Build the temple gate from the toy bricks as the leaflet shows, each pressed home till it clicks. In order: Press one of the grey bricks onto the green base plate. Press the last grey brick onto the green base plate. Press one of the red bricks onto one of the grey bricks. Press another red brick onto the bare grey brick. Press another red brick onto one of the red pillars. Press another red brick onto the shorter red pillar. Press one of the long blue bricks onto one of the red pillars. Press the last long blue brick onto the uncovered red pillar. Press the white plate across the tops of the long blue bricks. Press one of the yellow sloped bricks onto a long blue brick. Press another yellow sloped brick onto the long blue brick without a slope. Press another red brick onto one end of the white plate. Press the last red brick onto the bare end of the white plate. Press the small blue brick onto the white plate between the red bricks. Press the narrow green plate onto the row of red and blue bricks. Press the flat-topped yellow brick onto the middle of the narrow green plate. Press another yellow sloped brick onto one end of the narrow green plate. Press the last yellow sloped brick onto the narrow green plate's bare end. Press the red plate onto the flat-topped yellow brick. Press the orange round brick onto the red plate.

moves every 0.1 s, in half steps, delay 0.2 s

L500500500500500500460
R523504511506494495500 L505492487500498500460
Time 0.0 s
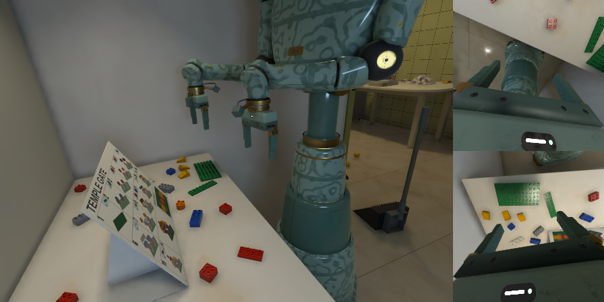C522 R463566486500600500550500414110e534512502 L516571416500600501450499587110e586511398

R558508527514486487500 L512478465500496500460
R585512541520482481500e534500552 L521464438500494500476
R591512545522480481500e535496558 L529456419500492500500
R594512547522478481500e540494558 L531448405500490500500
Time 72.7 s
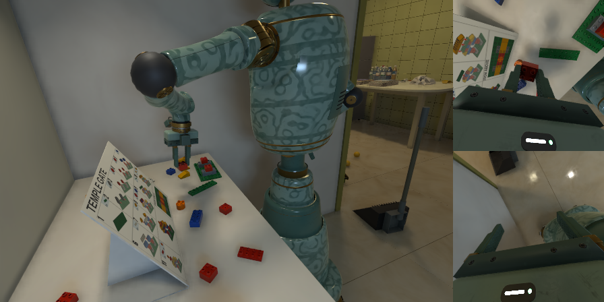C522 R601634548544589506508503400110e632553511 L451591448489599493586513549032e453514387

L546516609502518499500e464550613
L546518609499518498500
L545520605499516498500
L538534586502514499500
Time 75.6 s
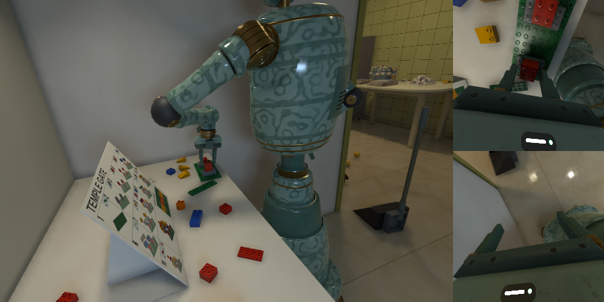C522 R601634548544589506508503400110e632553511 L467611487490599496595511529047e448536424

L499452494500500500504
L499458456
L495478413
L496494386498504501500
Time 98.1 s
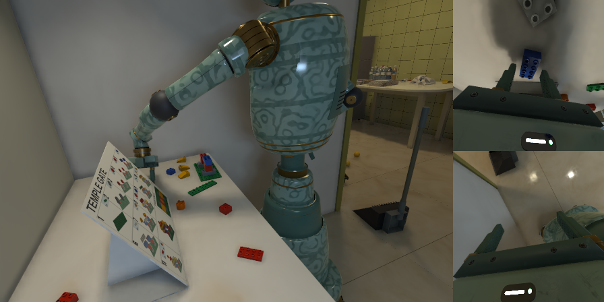C522 R601634548544589506508503400110e632552511 L404621457502593463600500505051e446534431

hold
hold
L500500500500500500460
L500500500500500500460
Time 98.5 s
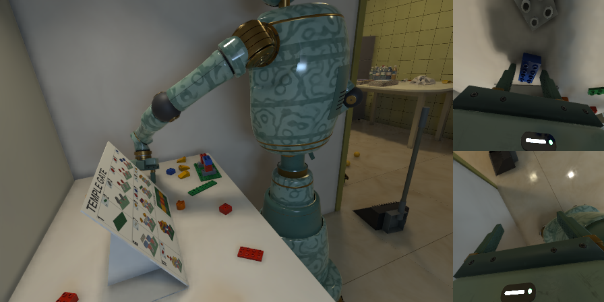C522 R601634548544589506508503400110e632552511 L404622457502593463600500505051e447534432

L500500500500500500460
L500498500500500500490
L500494500500500500490
L500476500500498500490
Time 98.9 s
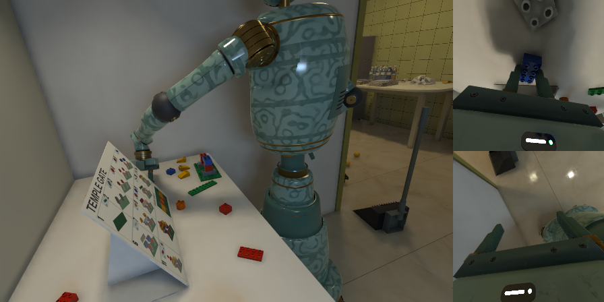C522 R601634548544589506508503400110e632552511 L404622457502593463600500505031e447534432

L504454503
L513432514500498500500
L528424526500496500500
L550438547499494498500
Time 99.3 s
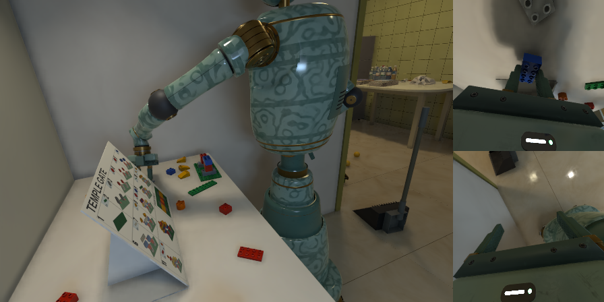C522 R601634548544589506508503400110e632552511 L405614458502593463600500506031e444530427

L567458565499492498500e490480516
L576472574499490498500
L580476577499490498500
L582480576499490498500
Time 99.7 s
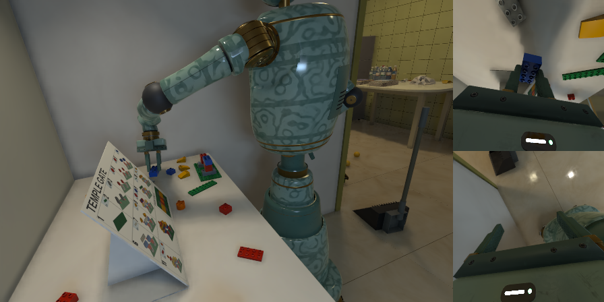C522 R601634548544589506508503400110e632552511 L417603469504593463599500511031e442526428

L581482574499490498500
L579480575500488500500
L579480575500488500500
L580480577501490497500
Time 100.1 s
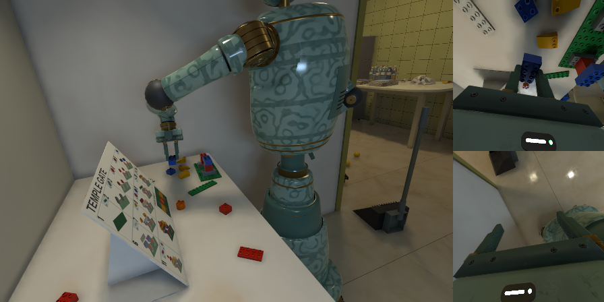C522 R601634548544589506508503400110e632552511 L432600483506593463599500517031e442525435

L579480575501490497500
L578482573500492500500
L575490570500492500500
L562510559502494499500
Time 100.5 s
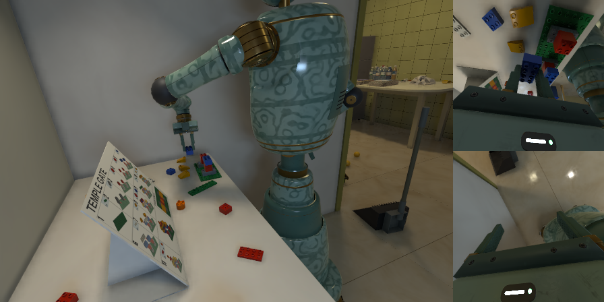C522 R601634548544589506508503400110e632552511 L450595500509593463597500525031e444524451

L545530542502494499500
L523540520
L510538506
L500524500
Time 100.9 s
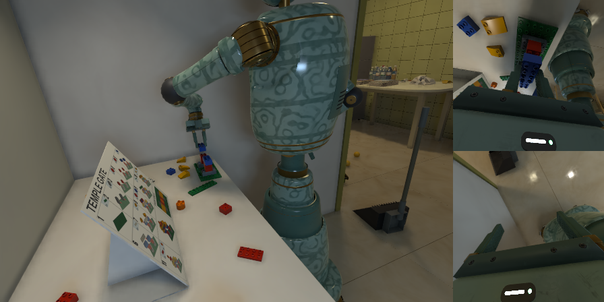C522 R601634548544589506508503400110e632552511 L460600509511593464596500529031e449527460

L500508500500500500500
L500500500
hold
hold
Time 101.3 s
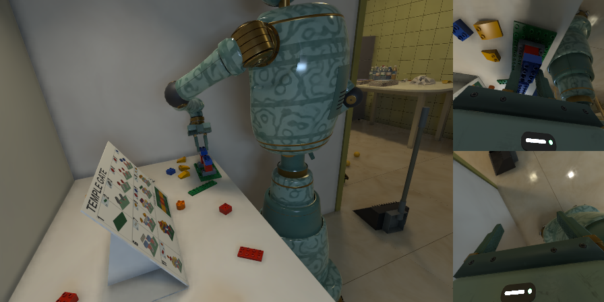C522 R601634548544589506508503400110e632552511 L460603510511593464596500529031e450529461

L499504498501500502500
L499508498
L499510498
L500510500
L500512500
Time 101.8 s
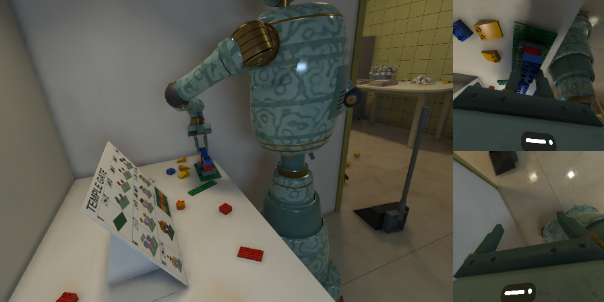C522 R601634548544589506508503400110e632552511 L460605509511593464596500529031e451530461

L500514500
L500520500501500502500
L500522500
hold
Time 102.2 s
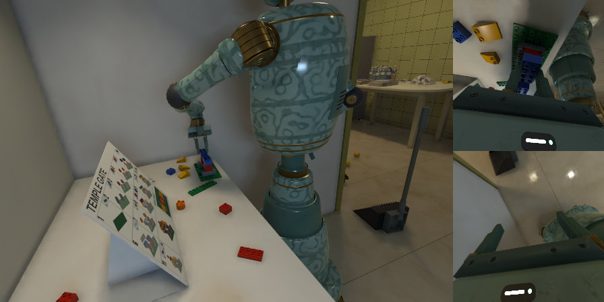C522 R601634548544589506508503400110e632552511 L460606509510593464596500529031e451531461

hold
hold
L502512499
L502502499501500502516
L502500499
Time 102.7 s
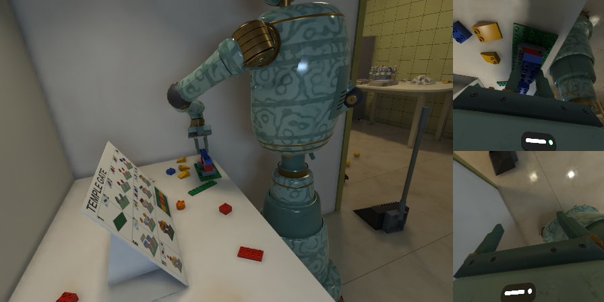C522 R601634547544589507508503400110e632552511 L460606510510593464596501529031e452531462

hold
L500498500502500499500
L500494500
L498476501
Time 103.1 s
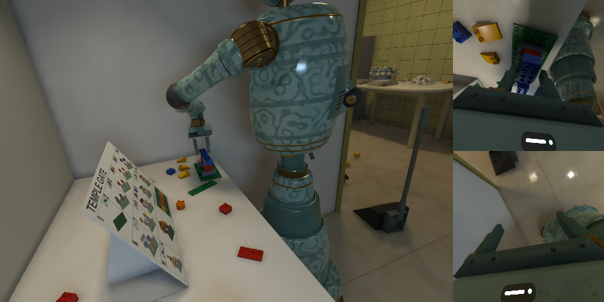C522 R601634548544589506508503400110e632552511 L460606510510593464596501529047e451531461

L495452498501498502504
L475440490504494505500
L450442480508488507500
L423472471512484512500
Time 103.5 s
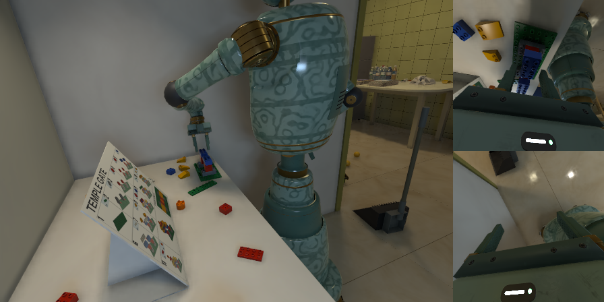C522 R601634548544589506508503400110e632552511 L459600509510593465596501530051e447525458

L405502464514480515500
L399520462516476514500
L397522463519474515500
L397524462521474516500
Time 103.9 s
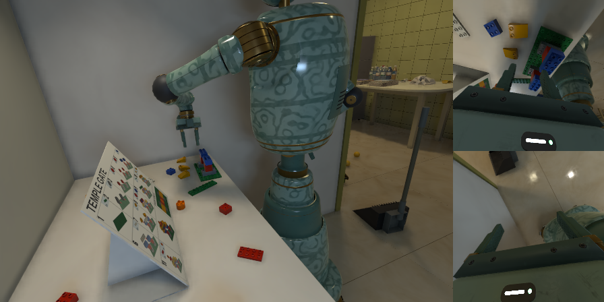C522 R601634548544589506508503400110e632552511 L443596503505597474591506542051e443523446

L397524462524476517500
L397524463525476515500
L397524463525476515500
L397524463524478513500
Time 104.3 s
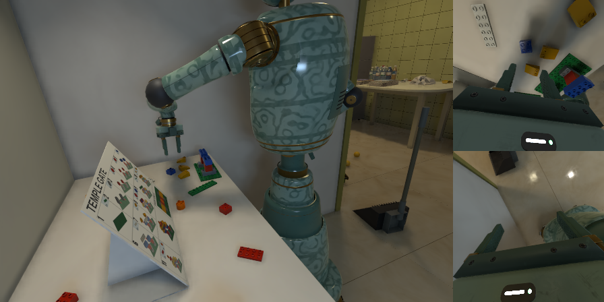C522 R601634548544589506508503400110e632552511 L422601496498599490581507558051e442525433

L405526464521480512500
L422536472519484511500
L441546480515488508500
L466548490512492505500
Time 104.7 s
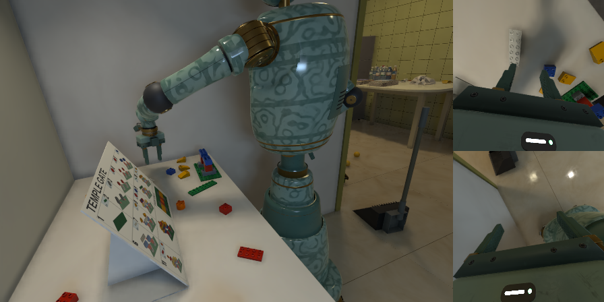C522 R601634548544589506508503400110e632552511 L401606488491599505570503571051e443528428

L485540496
L497526499
L501508502501500502500
hold
